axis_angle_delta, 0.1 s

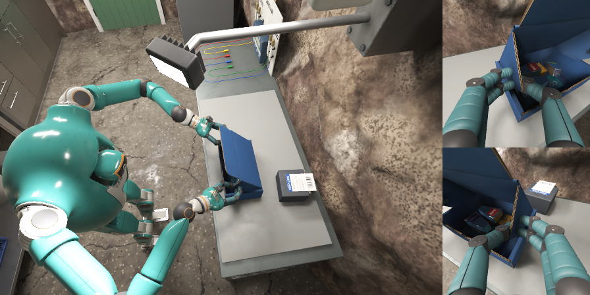R 597 -120 146, 79 43 -43, 48 -88 1, 1, tips 0 -10 145, 12 11 147, -12 6 146. L 593 110 140, 82 -40 -41, -45 -90 -1, 0, tips 0 6 145, 12 -13 147, -12 -9 144. Base. Camera 532 -441 1005, 3 51 -86, 99 -11 -3

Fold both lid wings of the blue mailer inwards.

right position: 0.0 0.3 -0.1; rotation: -0.20 0.59 0.78 0.9; gripper: 0.4; thumb: 0.0 -0.3 0.0; index: 0.0 0.2 0.0; middle: 0.0 0.2 0.0
left position: 0.0 -0.3 -0.3; rotation: 0.16 0.52 -0.84 1.3; gripper: 0.0; thumb: 0.0 -1.0 -0.4; index: 0.0 1.4 -0.4; middle: 0.0 -0.1 0.1
